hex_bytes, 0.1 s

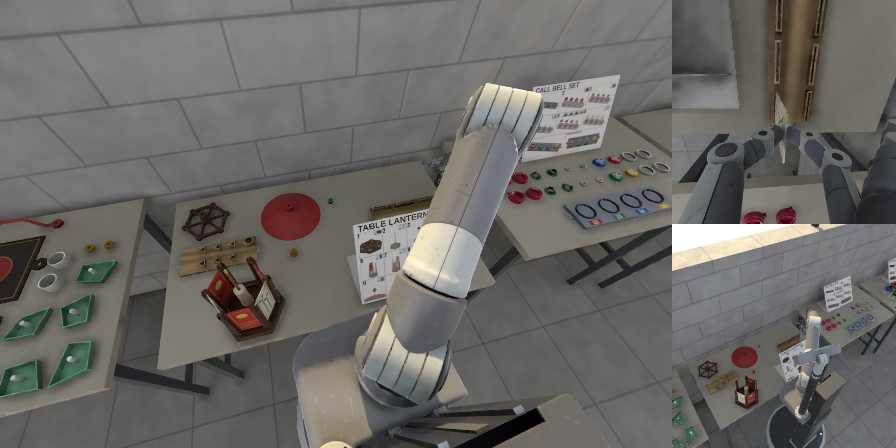R 407 752 702, -3 99 12, -25 -12 96, 0, tips 0 -13 176, 30 125 157, 0 11 179, -30 125 157. Base. Camera 1681, 0 81 58, 100 0 0

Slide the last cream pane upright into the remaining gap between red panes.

7FF8097B4800800800FF88008637C08007E48168007687928007E7818800800800
